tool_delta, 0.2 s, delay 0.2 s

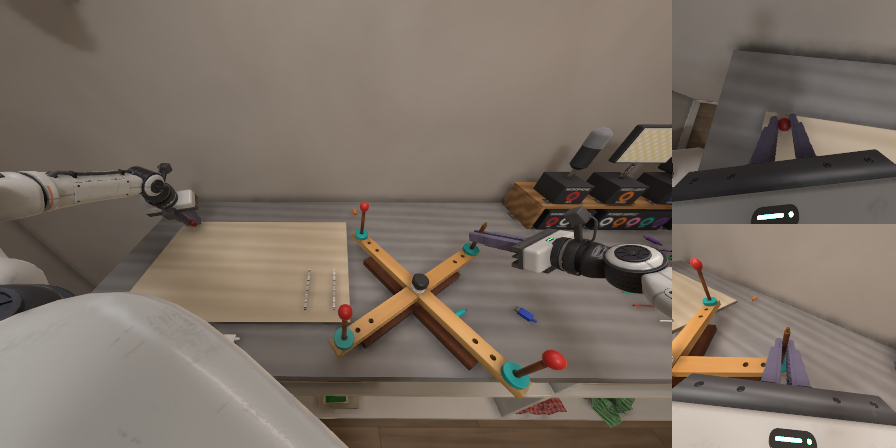R 372 405 431, -39 47 79, 90 0 44, 9. L -500 496 605, -14 87 48, 96 0 28, 23. Base. Head 36 40. Camera 528, 0 64 76, 100 0 0

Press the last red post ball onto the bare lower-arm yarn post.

R500500500500500500492 L483544452496498509477 B500500500
